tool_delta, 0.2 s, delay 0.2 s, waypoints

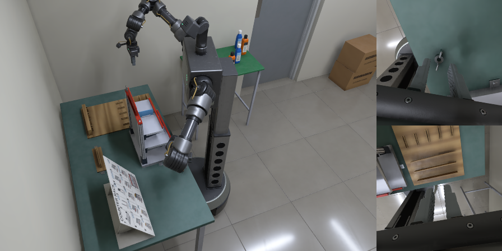R -336 1175 1725, -3 100 -1, -38 0 93, 18. L 7 1529 1135, 0 100 0, -99 0 12, 32. Base. Camera 2428, 2 72 70, 100 -3 0

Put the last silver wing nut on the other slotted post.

R500500500501500501500 L499500534500500500500 B500500500
